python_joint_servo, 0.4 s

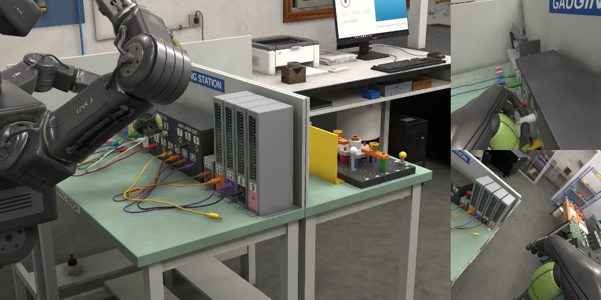R joints 142 49 -77 120 111 -105 75, 300 -165 441, 0 0 -100, 100 0 0, 96, tips 15 -12 123, 21 106 124, 4 106 125, -13 107 122, -28 104 102. L joints 97 50 -118 75 -130 69 -39, 627 478 96, 49 2 -87, 0 -100 -3, 1, tips 15 -36 106, 18 -58 108, 7 -45 62, -10 -43 55, -22 -42 51. Torso joints 378. Base. Camera -258 -1347 710, 50 81 -31, 85 -53 -3
right.servo_j([2.476, 0.862, -1.350, 2.096, 1.938, -1.838, 1.303])
right.gripper.move(0.096)
right.move_thumb(0.015, -0.012, 0.123)
right.move_index(0.021, 0.106, 0.124)
right.move_middle(0.004, 0.106, 0.125)
right.move_ring(-0.013, 0.107, 0.122)
right.move_little(-0.028, 0.104, 0.102)
left.servo_j([1.699, 0.877, -2.065, 1.311, -2.268, 1.198, -0.686])
left.gripper.move(0.001)
left.move_thumb(0.015, -0.036, 0.106)
left.move_index(0.018, -0.058, 0.108)
left.move_middle(0.007, -0.045, 0.062)
left.move_ring(-0.010, -0.043, 0.055)
left.move_little(-0.022, -0.042, 0.051)
torso.move(0.378)
base.move(0.000, 0.000, 0.000)

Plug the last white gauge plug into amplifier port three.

right.servo_j([2.476, 0.861, -1.350, 2.096, 1.937, -1.838, 1.304])
left.servo_j([1.700, 0.885, -2.064, 1.320, -2.270, 1.198, -0.685])
left.gripper.move(0.000)
left.move_thumb(0.016, -0.035, 0.106)
left.move_index(0.018, -0.059, 0.109)
left.move_middle(0.007, -0.045, 0.063)
base.move(0.000, 0.000, -0.001)
